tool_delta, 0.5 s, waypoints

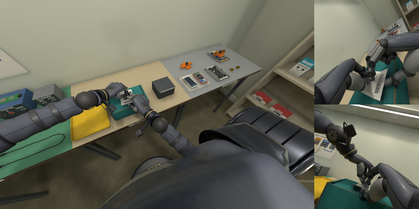R -158 460 332, -73 47 50, -19 -84 51, 22, tips 14 26 124, 24 63 125, 6 63 125, -10 41 65, -21 38 58. L -181 474 384, 18 92 34, -46 38 -80, 0, tips 14 -47 122, 24 -51 126, 5 -51 125, -10 -43 56, -22 -42 51. Base. Camera 569, 0 83 56, 100 0 0

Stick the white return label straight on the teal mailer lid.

R510488481500500500497t504503501i500500500m500500500r500499501l500501502 L502505507498501500500t502493497i498508497m500508496r500500500l500500500 B500500500
